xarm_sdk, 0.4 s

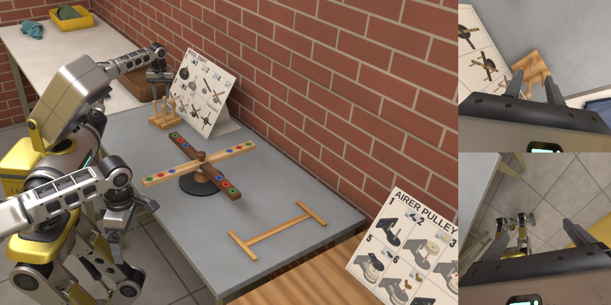R 322 -297 285, 0 0 -100, 0 -100 0, 110. L 176 710 164, 0 0 -100, -100 -8 0, 43. Base. Camera 645 -1078 1093, -8 83 -56, 100 10 1
right.set_servo_cartesian([321.9, -296.6, 284.6, -180.0, 0.0, 0.0])
right.set_gripper_position(850)
left.set_servo_cartesian([175.7, 709.8, 164.0, 179.9, -0.3, -85.2])
left.set_gripper_position(333)
base.move(0.0, 0.0, 0.0)

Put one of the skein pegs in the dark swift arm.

right.set_servo_cartesian([321.6, -296.9, 284.6, -180.0, 0.0, 0.0])
left.set_servo_cartesian([176.8, 716.5, 163.0, 179.8, 0.2, -83.7])
base.move(0.0, -0.1, 0.0)
